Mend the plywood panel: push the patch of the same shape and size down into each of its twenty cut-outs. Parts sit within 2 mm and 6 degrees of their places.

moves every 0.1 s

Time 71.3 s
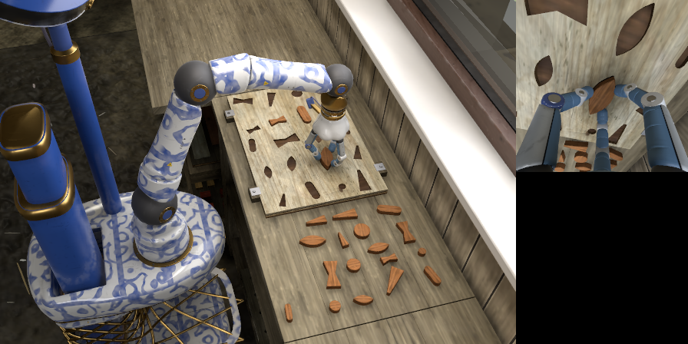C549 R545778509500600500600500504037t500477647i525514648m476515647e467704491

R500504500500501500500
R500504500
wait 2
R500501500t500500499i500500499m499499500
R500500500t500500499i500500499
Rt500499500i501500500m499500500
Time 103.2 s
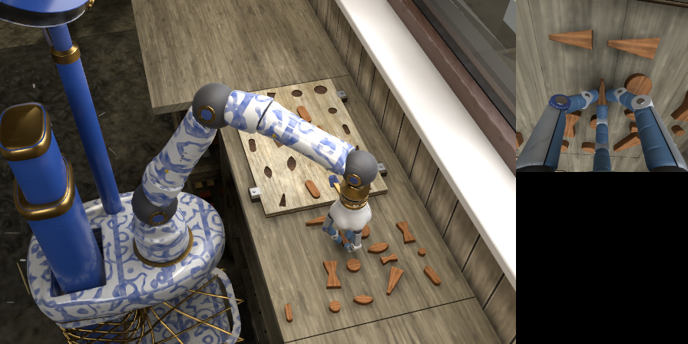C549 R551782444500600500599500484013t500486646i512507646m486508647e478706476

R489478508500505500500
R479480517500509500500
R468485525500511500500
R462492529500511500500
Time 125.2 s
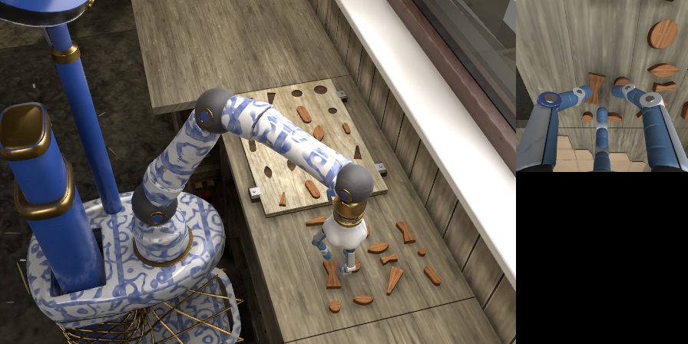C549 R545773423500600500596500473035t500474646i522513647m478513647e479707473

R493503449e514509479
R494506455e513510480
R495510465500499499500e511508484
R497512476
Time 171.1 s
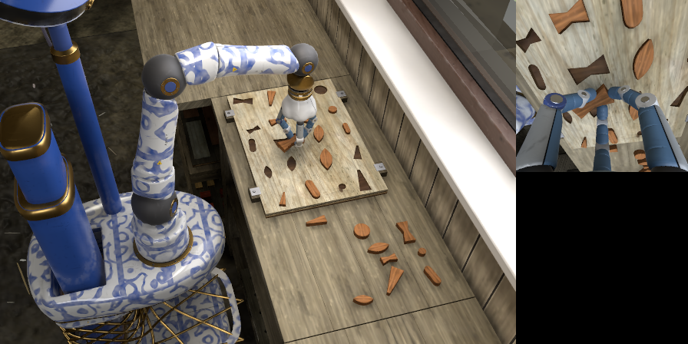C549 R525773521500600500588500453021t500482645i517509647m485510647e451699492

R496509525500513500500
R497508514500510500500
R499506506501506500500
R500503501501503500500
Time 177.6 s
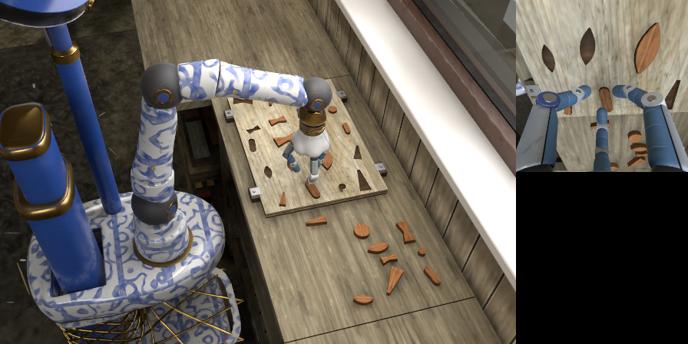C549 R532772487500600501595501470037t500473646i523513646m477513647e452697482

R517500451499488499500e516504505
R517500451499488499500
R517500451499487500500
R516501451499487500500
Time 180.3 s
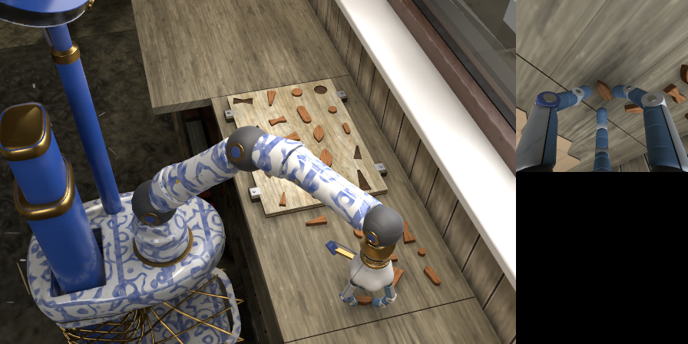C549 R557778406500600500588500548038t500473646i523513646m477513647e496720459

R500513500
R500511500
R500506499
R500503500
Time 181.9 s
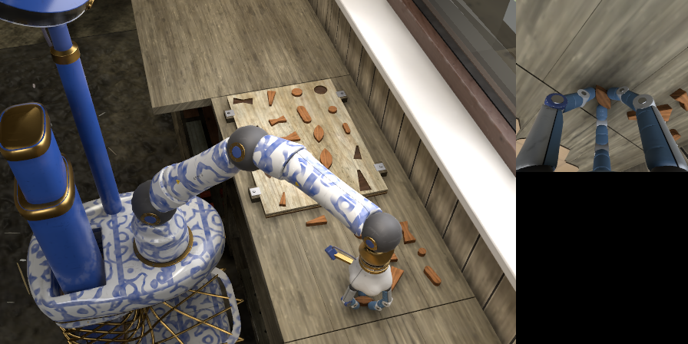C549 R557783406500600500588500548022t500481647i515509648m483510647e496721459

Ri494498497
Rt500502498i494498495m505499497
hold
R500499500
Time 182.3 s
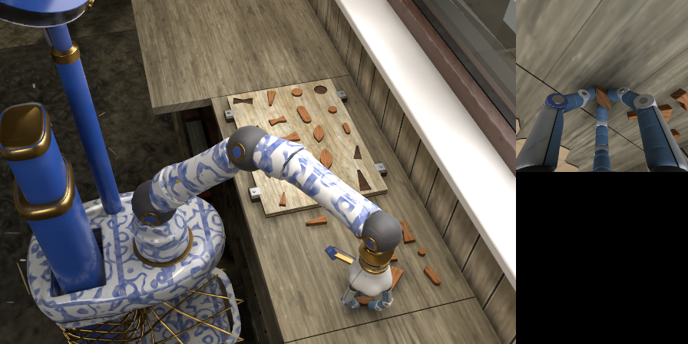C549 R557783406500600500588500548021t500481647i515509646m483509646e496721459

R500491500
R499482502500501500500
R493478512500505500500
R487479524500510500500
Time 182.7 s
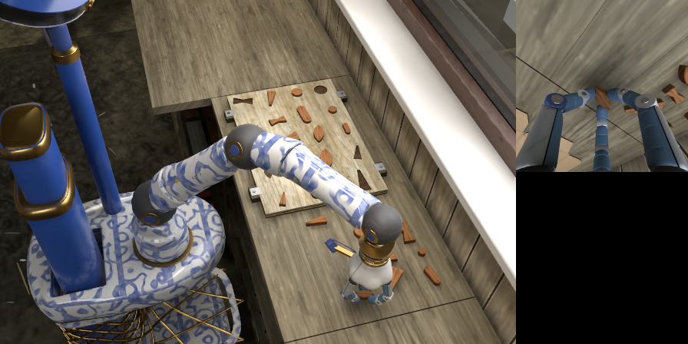C549 R556777408500600500589500545021t500481646i515509645m483509646e494718460

R480484536500514500500e477478530
R476491543500516501500
R474495547500518501500
R473498548500518501500
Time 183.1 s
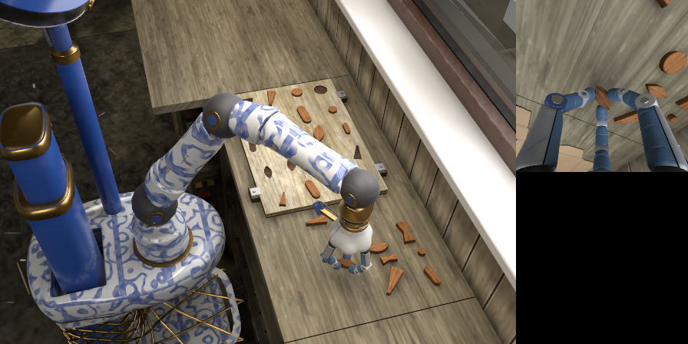C549 R548773423501600500596500527021t500481646i515509645m483509646e481708474

R472499548500518501500
R473499548500518501500
R473498548501518501500
R473499548501518501500
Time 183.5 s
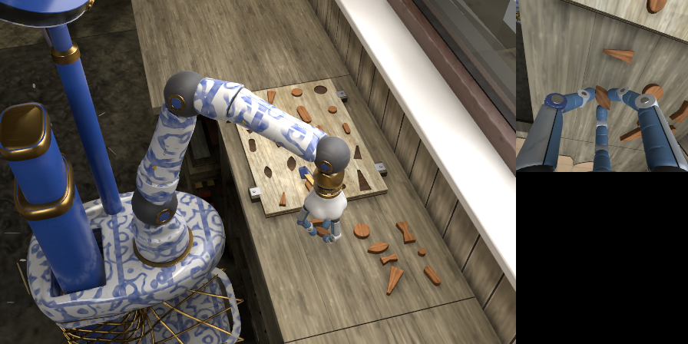C549 R536773444501600499600499500021t500481646i515509645m483509646e461699478

R472499547500518500500
R472499548500518500500
R473499548501518501500
R473499548501518501500
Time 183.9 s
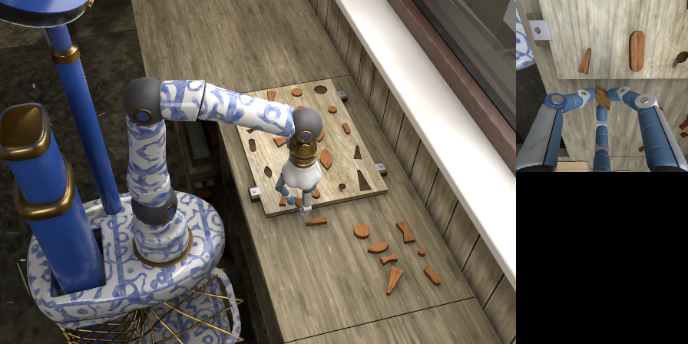C549 R523773467501600500595499470021t500481646i515509645m483509646e443696466

R473500547501518501500
R473500546501518501500
R475502545500518501500
R477504541501518501500
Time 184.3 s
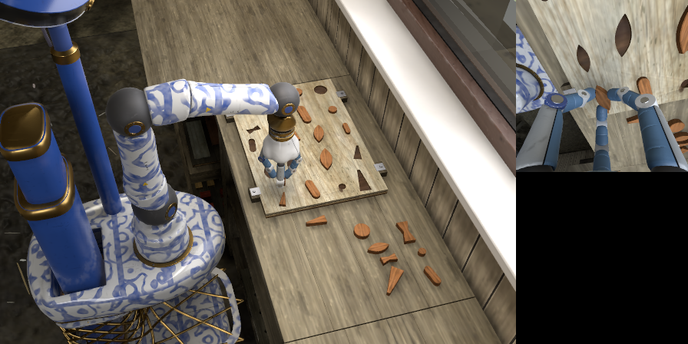C549 R514773485501600499586499449021t500481646i515509645m483509646e438696460

R482506532501517501500
R487508523501514501500
R493508513501510500500
R497507506501506500500
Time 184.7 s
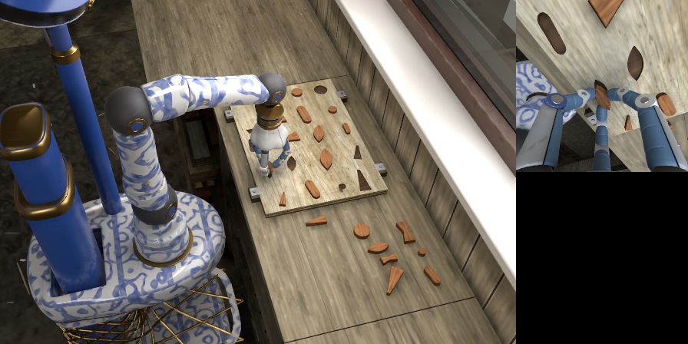C549 R507776497500600499572500430021t500481646i515509645m483509646e437696461

R499504502500503500500
R500501501500501500500
hold
R500500499
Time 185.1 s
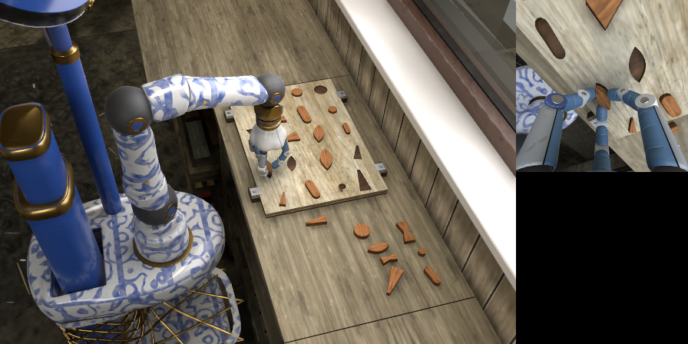C549 R506777498500600500569500427021t500481646i515509645m483509646e437696461

hold
hold
hold
R500503500500499502500
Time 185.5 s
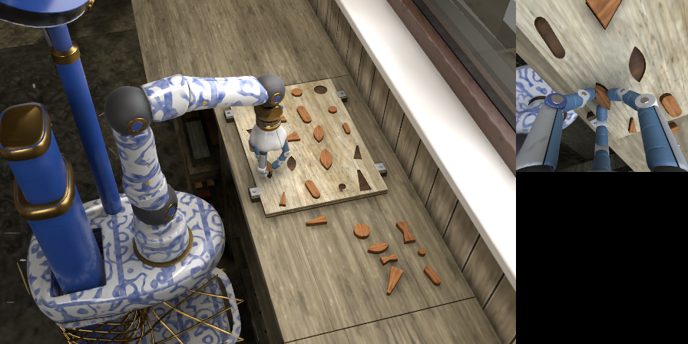C549 R506778498500600500569500428021t500481646i515509645m483509646e437696461

R500506499500498503500
R500506500
R500505500
R500504500
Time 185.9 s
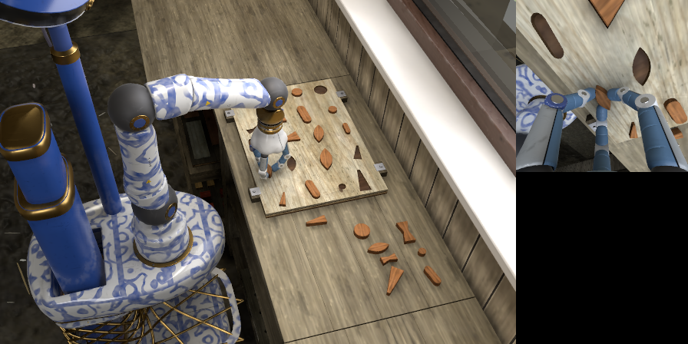C549 R506780498498600500570502429021t500481646i515509645m483509646e438696463

R500503499
R500503499t500499500i500499502m501500501
Rt500499501i500499503m501501502
Ri498498503m501501503
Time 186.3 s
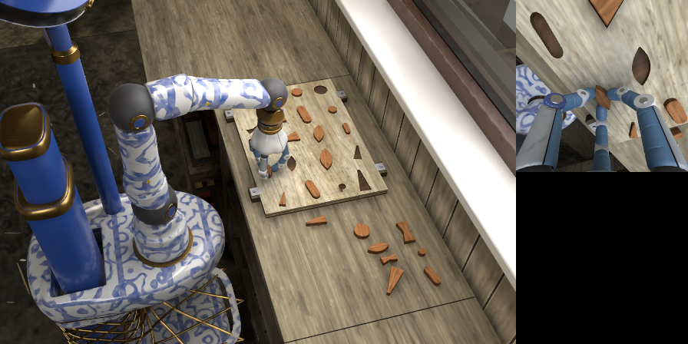C549 R506780498498600500570502429021t500480647i515508646m483509646e438696463

Rt500500502m502502503
Rt500501501i500499502m501502502
R499503500t500501500i500500499m500501500
R499502500t500500499i501501499m499501499
R500501500t500498499i501501499m499501499
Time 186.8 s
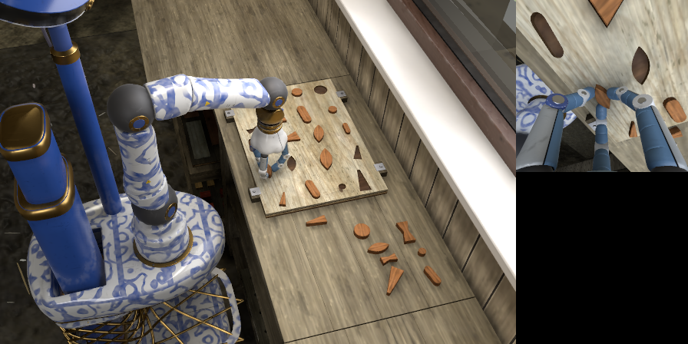C549 R506780498498600500570501429022t500480648i515508647m483509648e438696462

Rt500497499i501501499m498501499
Rt500497499i502501499m497502499
R500498500t500496500i504503500m496503500
R500491500t500498500m497502500
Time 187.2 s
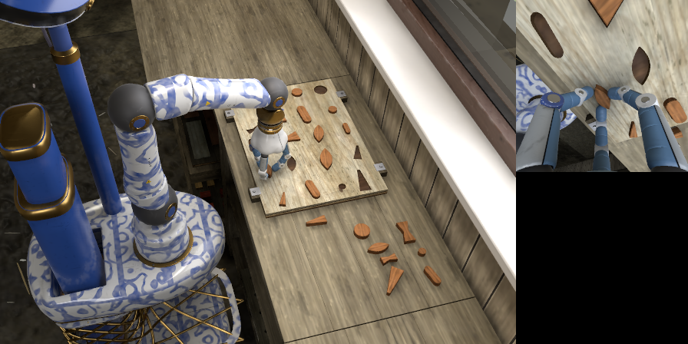C549 R506779498498600500570502429028t500476647i517509646m480510647e438696463

R499485500i504503500
R500489500m500501500
hold
hold
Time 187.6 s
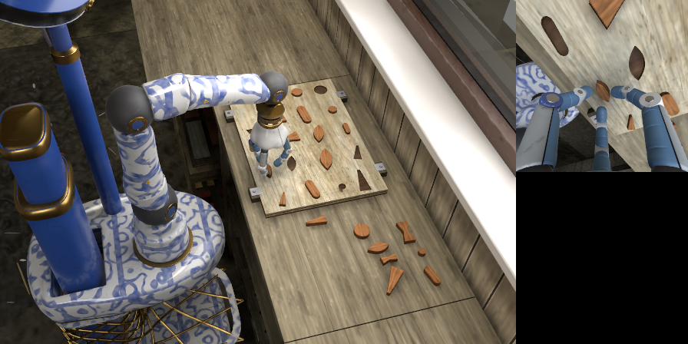C549 R506775498498600500570501429033t500475647i521512646m478512647e437696462

hold
R500499500t500504500i498499501m503499500
R500498500t500506500i496498501m505497500
R500498500500500499500t500506500i496498500
Rt500506500i495497500m505497500
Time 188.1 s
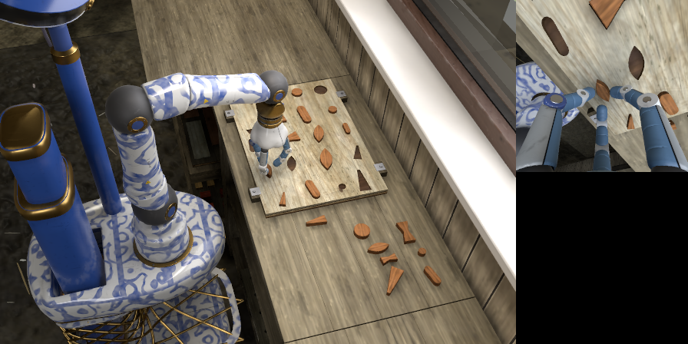C549 R506775498498600500570501429025t500480647i519511647m482510647e437696461

Rt500506500i495497500m505497500
Rt500506500i495497500m505497500
R500501500t500506500i495497500m505497500
R500501500500500499500t500506500i495497500m505497500
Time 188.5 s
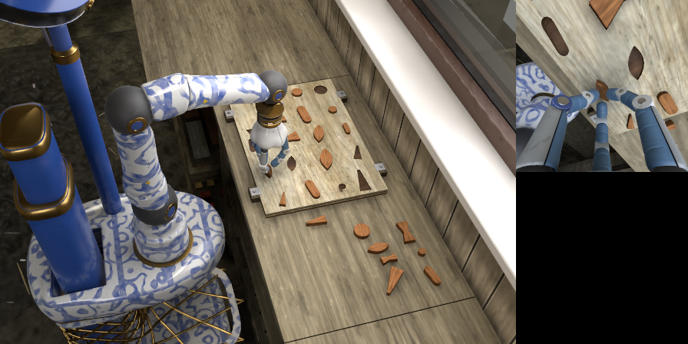C549 R506775498499600500570501429012t500488647i513508647m488507647e437696461

Rt500506500i495497500m505497500
R500501500t500506499i495497499m506497499
Rt500505499i494497499m506497499
R500502500500500499500i495497499
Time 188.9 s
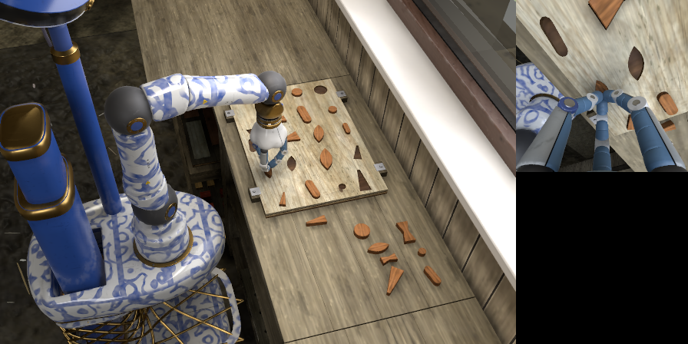C549 R506775498499600500570500429000t500493647i508505647m493505647e437696461

R500506500i497498499m503498498
R500510500t500505498i495497497m506496497
R500511500i495497497
R500513500t500510495i489493493m513492493
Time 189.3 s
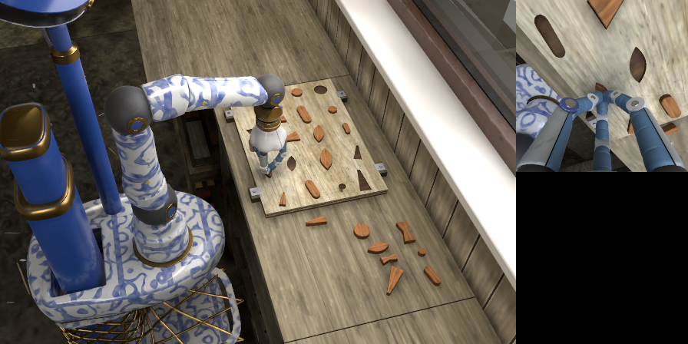C549 R506778498501600500570500429000t500494647i507505647m494504647e437696461

R500514500t500515491i482489487m519489487
R500517500t500517490i481488486m520488485
R501517499t500516491m519488486
hold
hold
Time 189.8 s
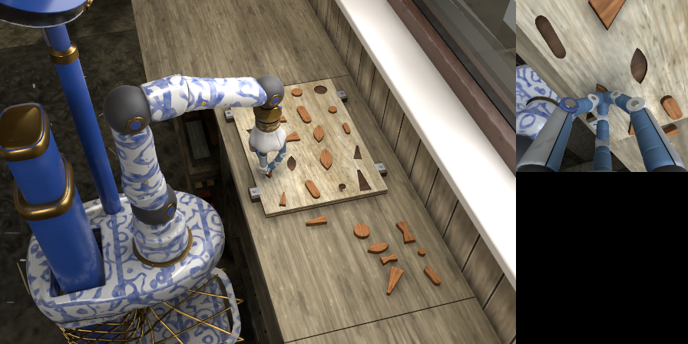C549 R506778498501600501570500429000t500496646i506504646m495505646e437696461

R503500498t500512493i485490489m516489489
R508486496499499501500t500500498i496497496m504496496e503500498
R519481490500495500500t500486500i510505500m490505500
R531486484500490500500t500482501i514508501m485508501
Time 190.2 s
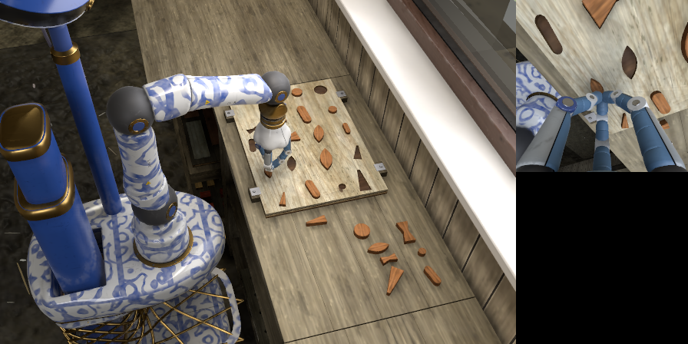C549 R510774496500600500572500431001t500491646i508504645m493504645e439696462

R540494481499484500500t500485501m486508501
R544497478499479499500
R546499477500477499500i504502500
R546501477500476499500t500499500
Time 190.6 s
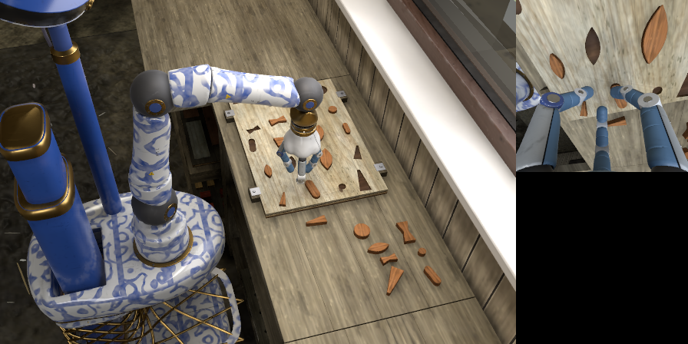C549 R528772487499600500589501454031t500477647i520512647m480512646e449696476

R546501478499475499500
R545501477499474499500
R545501477500474499500
R545501477500475499500
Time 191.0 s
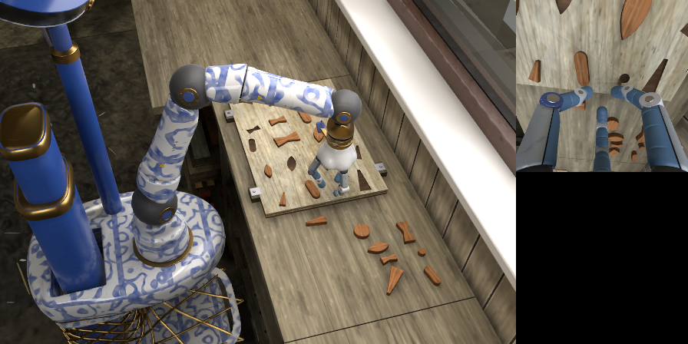C549 R545772478500600499599500486032t500476647i521512646m479512646e468703486

R545501477500475499500
R545502478500475499500
R545502478500475498500
R545502478501475498500
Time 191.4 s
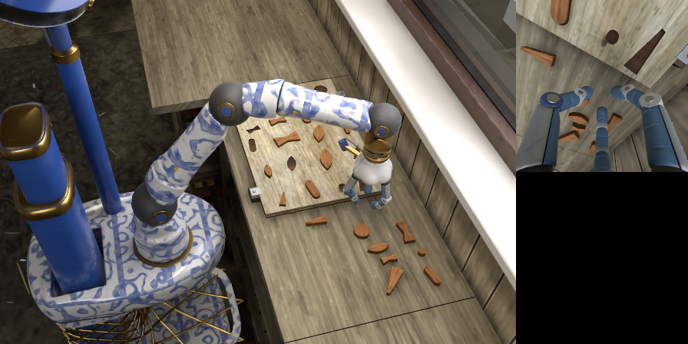C549 R567772467501600499596500528032t500476647i521512646m479512646e488714484

R543504478501475499500
R540507480500476499500
R531510485500480498500
R522511489501484498500
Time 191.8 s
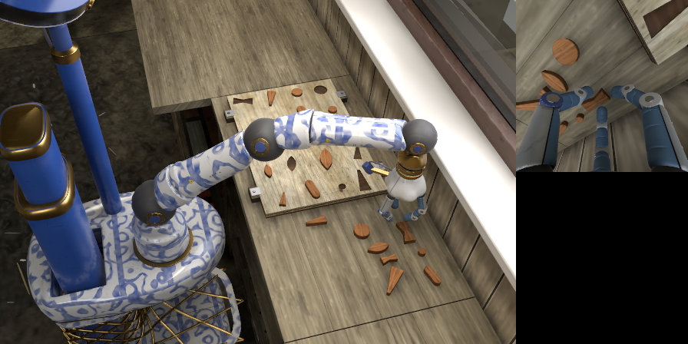C549 R584775458501600499581499559032t500476647i521512646m479512646e505730473

R512509494501489499500
R506508497500494499500
hold
hold
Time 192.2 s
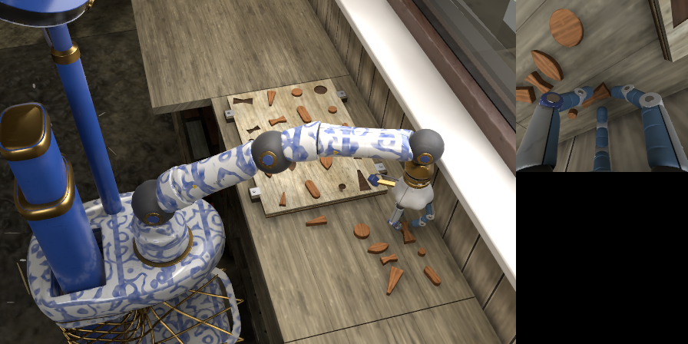C549 R587778456502600500574498567032t500476647i521512646m479512646e509735470

R500499500500500500500
hold
R500500500
hold
hold
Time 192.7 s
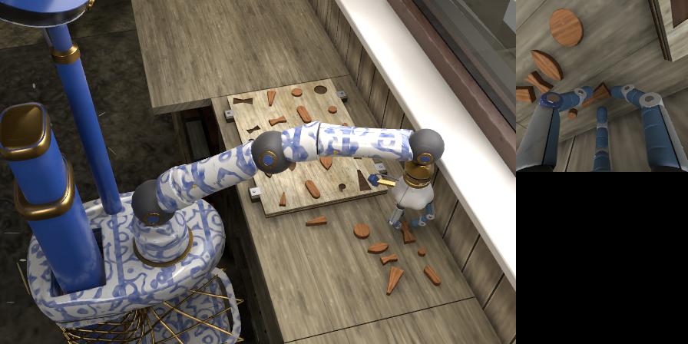C549 R587778456502600500574498567032t500476647i521512646m479512646e509735470

R500506500
R500512500
R500511500
R500506500
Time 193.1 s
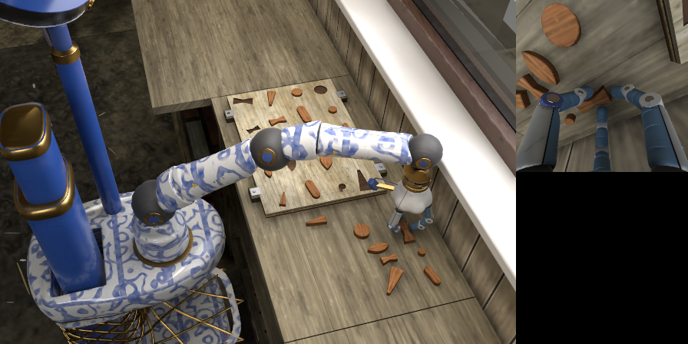C549 R588782457502600500574498567032t500476647i521512646m479512646e508734471

R499503500
hold
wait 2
Rt500509500i494497500m508496500
hold
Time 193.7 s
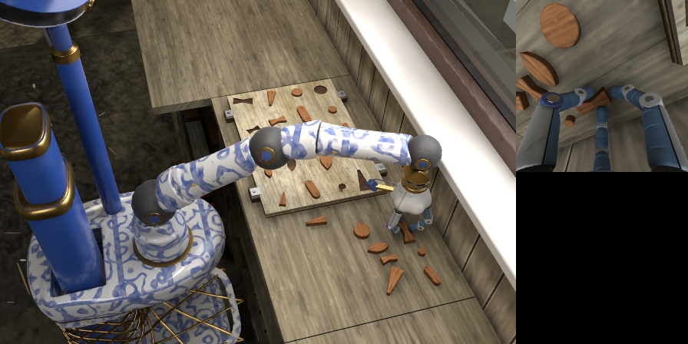C549 R587782457502600500574498567030t500478647i520512646m480512646e508733472

Rt500507500
Rm503497500
Rt500503499m505495499
Rt500505498i498498500m506494498
Rt500506498i497497500m508492497
Rt500507497i496497500m508491496
Rt500508497i495497499m509491495
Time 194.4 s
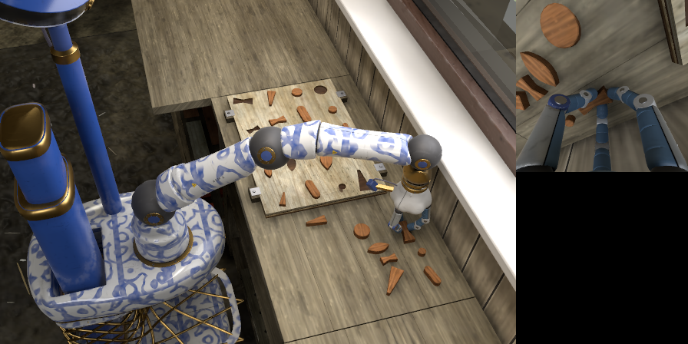C549 R587782457502600500574498567018t500483647i516509648m486509648e508733472

Rt500509495i494497497m510491493
hold
hold
R500491500t500501500i500500499m501499499
R499481502500499500500t500502500i499501499m502499499
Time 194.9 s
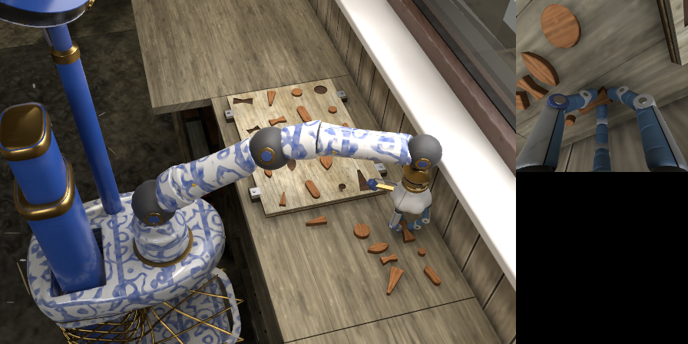C549 R587781457502600500574498567018t500483647i516509647m485509647e508734471

R491478510500495500500t500503500i499501498m503498498
R481479520500491500500t500505499i498500498m505496497
R472484530500489500500t500506498i497499498m506495496e469464528
R467491536500488500500t500507497i496498499m507493496
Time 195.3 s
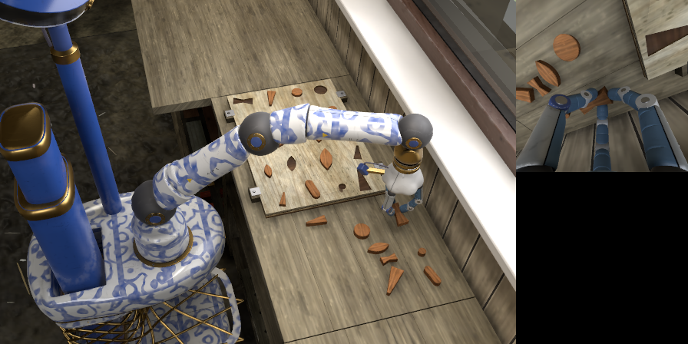C549 R580773465503600500566498575019t500484648i516510646m485509647e500724478

R464495539500488500500
R462497538500488501500
R463499538500488501500
R463500539500487501500
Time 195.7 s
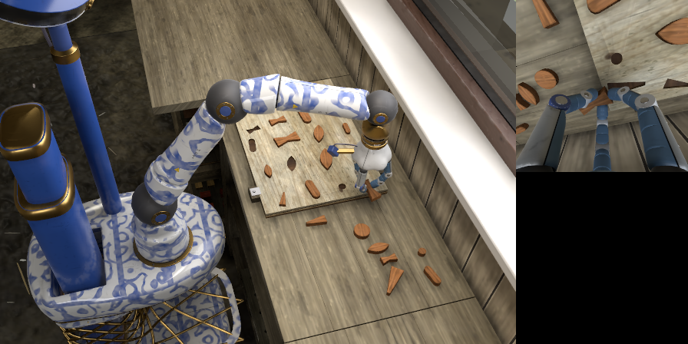C549 R564772481503600501551498586018t500484647i515510646m485509647e482710486

R463499539500487501500
R464499539500488500500
R464499539500488500500
R463499538500488501500
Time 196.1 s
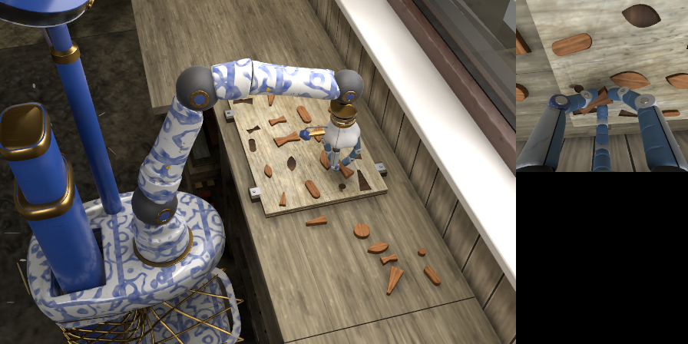C549 R548772499503600501533498594018t500484647i515510646m485509647e467703487

R463499538500488501500
R464499539500488501500
R464500539500488501500
R463500538500488501500
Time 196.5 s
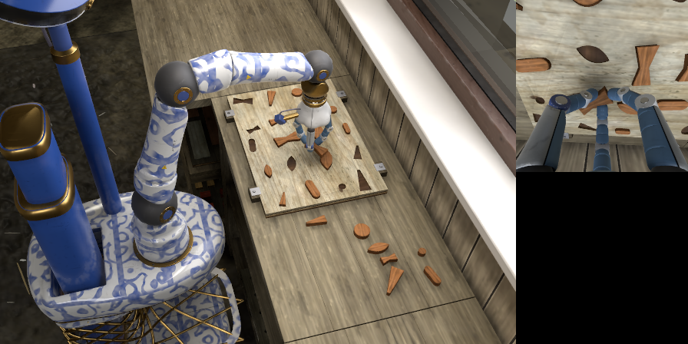C549 R535772514502600501517499598018t500484647i515510646m485509647e457699485

R463499538500488501500
R464499539500487501500
R464500539501487501500
R463500538501488500500
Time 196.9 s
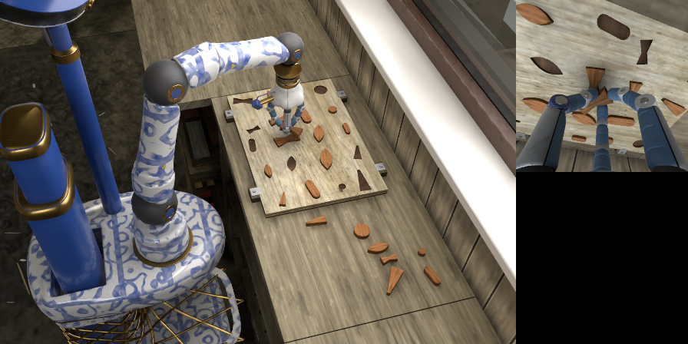C549 R517772533502600501496499600018t500484647i515510646m485509647e451698485

R463500538500488500500
R463500539500488501500
R464500539501488501500
R464501538501487501500
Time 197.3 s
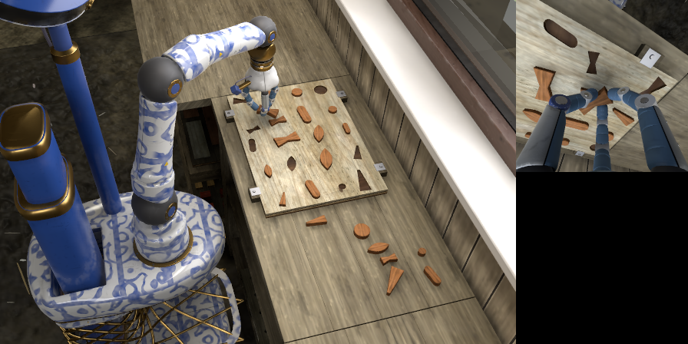C549 R501772550502600501478499598018t500484647i515510646m485509647e449698487

R466502536500487501500
R469504532500488500500
R475507525501488500500
R482508518501488501500
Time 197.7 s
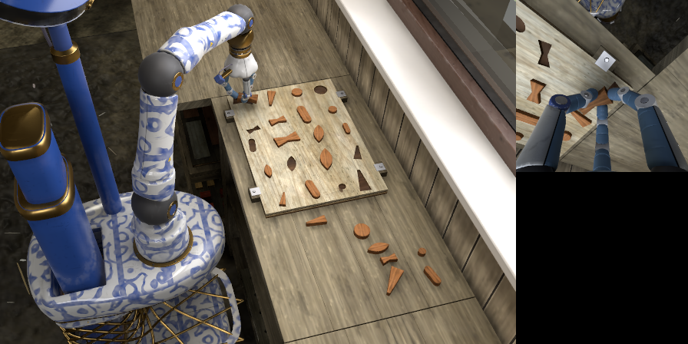C549 R488773563502600501462500592018t500484647i515510646m485509647e448699493

R490508511501491501500
R496507505501494500500e497501505
R499504501
hold
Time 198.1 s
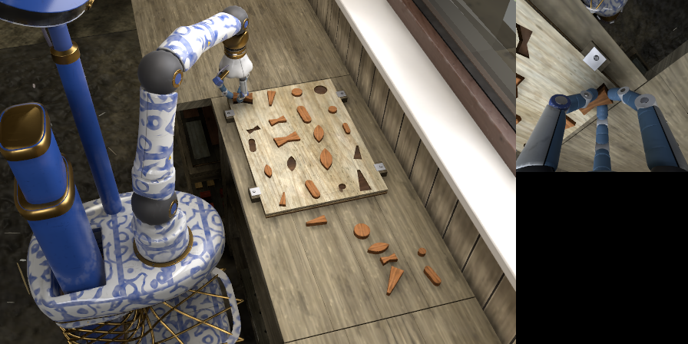C549 R485777567501600502451498587018t500484647i515510646m485509647e448700495

hold
hold
hold
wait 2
R500502499498499499500
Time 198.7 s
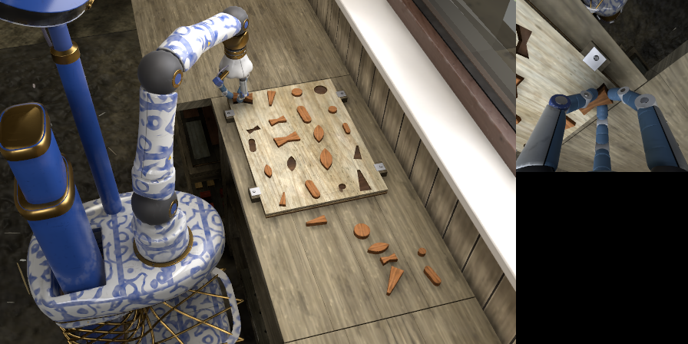C549 R485777567501600502451498587018t500484647i515510646m485509647e448700495

R500504499497499498500
R500504500
R501504500
R501505500
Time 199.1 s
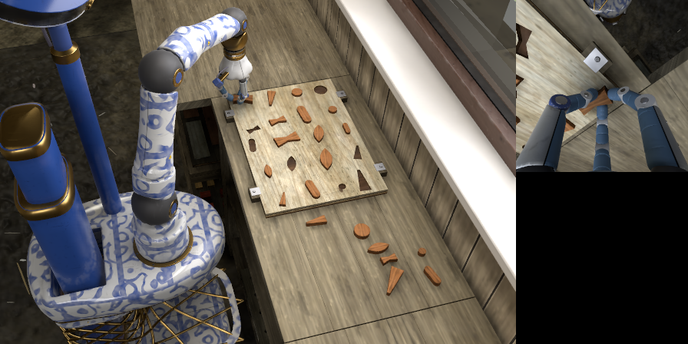C549 R485779567503600500450501587018t500484647i516510646m485509647e448700496

R500504500
hold
Rt500500499i499498500m502497500
Ri498497500m503496500
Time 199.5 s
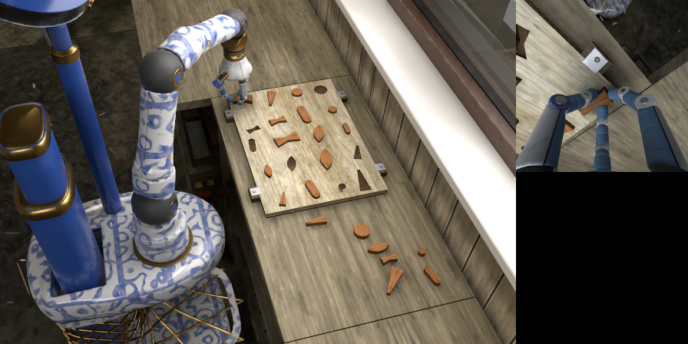C549 R485779567503600500450501587019t500484647i516510647m485509647e448700496

Ri498496500m504494499
Ri498497500m504495499
Rt500501500i499500500m501499500
R501501499t500501500i501501500m499501500
Rt500499500i502502500m498502500
Ri502502499m498502499
R500500499t500497500i503502500m497502500
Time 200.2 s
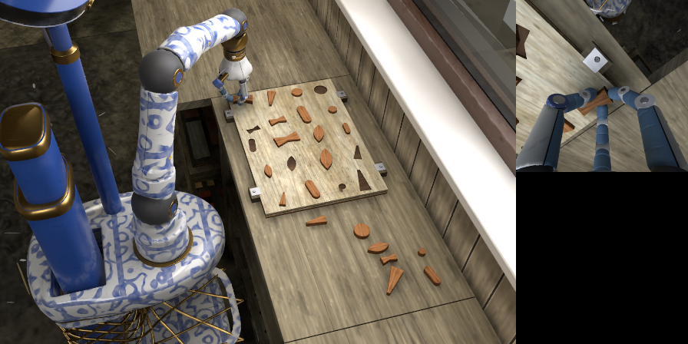C549 R485779567503600500450501587021t500482647i517510647m485510647e448700496

R500498499t500494500i506503500m494503500
R500491500i506503500m493503500
R500485500i503501500m496501500
R500489500
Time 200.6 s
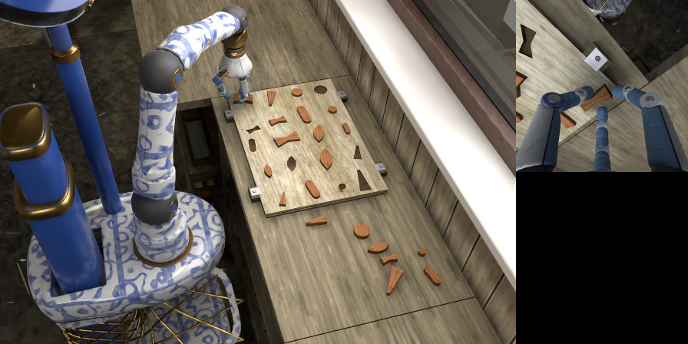C549 R485776567503600500450501587034t500476647i522513647m478513647e448700496

Ri499499500
hold
hold
R503498500t500504500i497499500m504498500
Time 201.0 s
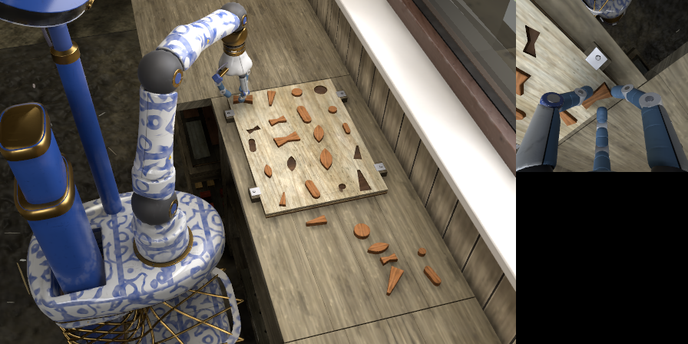C549 R485775567503600500450501587033t500476647i521512647m478513647e448700496

R505497500t500506500i495497500m506497500
R505499500500500501500t500506500
R505500500t500506499i495497499m506496499
R505500500t500506499i495497499m506496499
